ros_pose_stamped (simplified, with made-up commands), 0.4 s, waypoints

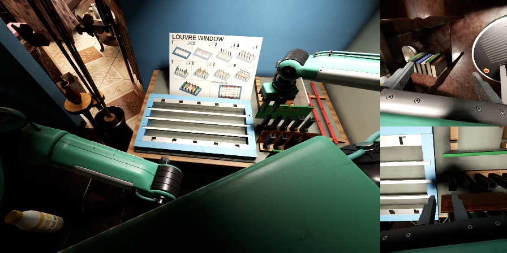R 415 -497 164, 0 0 -100, -35 -94 0, 30. L 298 65 90, 16 46 -87, -66 -61 -44, 110. Base. Head -24 56. Camera 119 -32 712, 52 -22 -83, -40 -92 0
right_pose: {position: {x: 0.4146, y: -0.4971, z: 0.1641}, orientation: {x: 0.984, y: -0.180, z: 0.001, w: 0.001}}
right_gripper: {position: 0.0295}
left_pose: {position: {x: 0.2977, y: 0.0648, z: 0.0904}, orientation: {x: -0.898, y: 0.363, z: 0.010, w: 0.250}}
left_gripper: {position: 0.1100}
base: {forward: 0.0000, left: 0.0000, turn_left: 0.000}
head: {pan: -0.411, tilt: 0.969}

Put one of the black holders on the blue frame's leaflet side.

right_pose: {position: {x: 0.4091, y: -0.5188, z: 0.1565}, orientation: {x: 0.968, y: -0.250, z: 0.001, w: -0.001}}
left_pose: {position: {x: 0.2980, y: 0.0648, z: 0.0903}, orientation: {x: -0.898, y: 0.363, z: 0.010, w: 0.250}}
head: {pan: -0.412, tilt: 0.968}
